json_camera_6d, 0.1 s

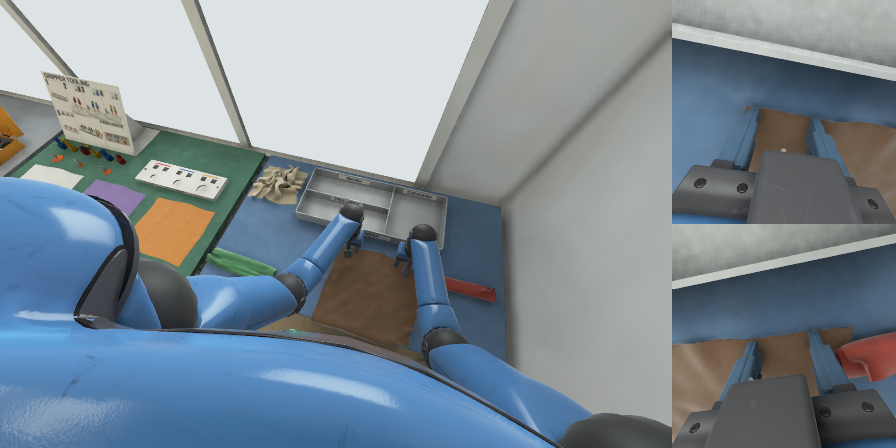R 255 151 937, 0 52 86, 96 25 -15, 54. L 48 90 973, 0 52 86, 96 25 -15, 54. Base. Camera 896, 0 -51 -86
{"right": {"position": [0.255, 0.151, 0.937], "rotation": [0.287, -0.821, 0.494, 0.958, 0.246, -0.148], "gripper": 0.054}, "left": {"position": [0.048, 0.090, 0.973], "rotation": [0.290, -0.821, 0.492, 0.957, 0.247, -0.152], "gripper": 0.054}, "base": [0.000, 0.000, 0.000]}

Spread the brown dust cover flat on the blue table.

{"right": {"position": [0.255, 0.151, 0.939], "rotation": [0.287, -0.820, 0.495, 0.958, 0.246, -0.148], "gripper": 0.054}, "left": {"position": [0.048, 0.089, 0.975], "rotation": [0.290, -0.821, 0.492, 0.957, 0.247, -0.152], "gripper": 0.054}, "base": [0.000, 0.000, 0.000]}
